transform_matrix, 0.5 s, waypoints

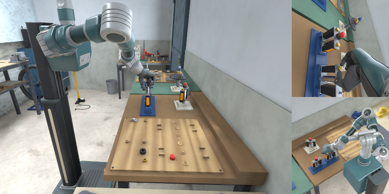R 457 36 108, 29 -19 -94, 54 84 0, 7, tips 18 32 106, 18 63 108, 6 44 70, -10 40 61, -22 40 56. Base. Camera 499 -869 440, -6 92 -38, 100 7 1
matrix: -0.789 0.541 0.292 0.457 0.508 0.841 -0.187 0.036 -0.347 0.001 -0.938 0.108; gripper: 0.007; thumb: 0.018 0.032 0.106; index: 0.018 0.063 0.108; middle: 0.006 0.044 0.070; ring: -0.010 0.040 0.061; little: -0.022 0.040 0.056
base: 0.000 0.000 0.000

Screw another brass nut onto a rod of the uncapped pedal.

matrix: -0.786 0.547 0.290 0.458 0.514 0.837 -0.185 0.037 -0.344 0.004 -0.939 0.107; gripper: 0.000; thumb: 0.018 0.037 0.106; index: 0.018 0.058 0.108; middle: 0.006 0.043 0.075; ring: -0.010 0.040 0.066; little: -0.021 0.039 0.059
